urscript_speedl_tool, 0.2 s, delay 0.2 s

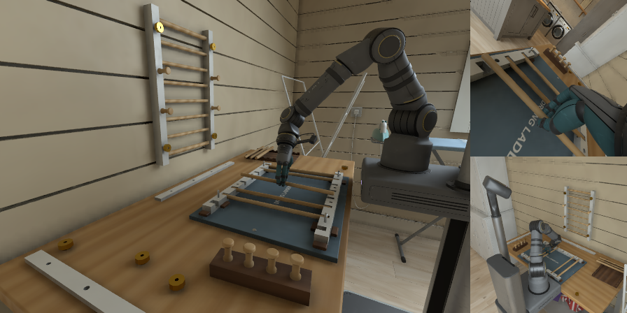R 152 251 677, 0 100 0, -47 0 -88, 7, tips 12 30 105, 15 49 106, 4 50 105. Base. Camera 309, 0 24 97, 100 0 0

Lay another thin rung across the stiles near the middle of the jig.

speedl(in_tool([-0.001, 0.004, 0.016, -0.01, 0.04, -0.09]), a=5)
rq_move(255)
set_thumb([0.000, 0.000, 0.000])
set_index([0.000, 0.000, 0.000])
set_middle([0.000, 0.000, 0.000])
set_base([0.000, 0.000, 0.00])
